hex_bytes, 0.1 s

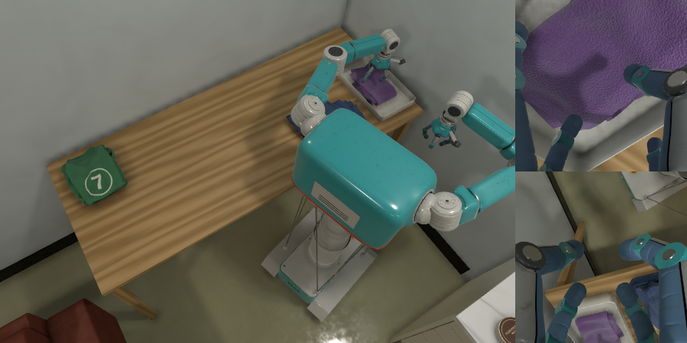R 655 1297 826, 0 100 0, -84 0 54, 42, tips 0 -28 124, 28 0 123, 0 28 123, -28 0 123. L 551 1482 1303, 0 100 0, 52 0 -86, 52, tips 0 33 123, 75 0 122, 0 -33 123, -75 0 123. Base. Camera 2351, 0 88 47, 100 0 0

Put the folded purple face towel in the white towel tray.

800800800800800800A9F80080080080080080080080080080080080080079C7FD80080080094C800800800800800800800800800800800800800800800
